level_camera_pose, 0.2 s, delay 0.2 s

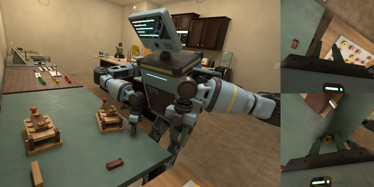R 10 498 781, 0 100 0, 18 0 98, 45. L 179 340 516, 0 100 0, 83 0 -57, 34. Base. Camera 512, 3 31 95, 100 -10 0
R502624445500600500518500598045 L545585379500600500583500443034 B500500500

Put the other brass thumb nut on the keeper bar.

R502624445500600500517500598000
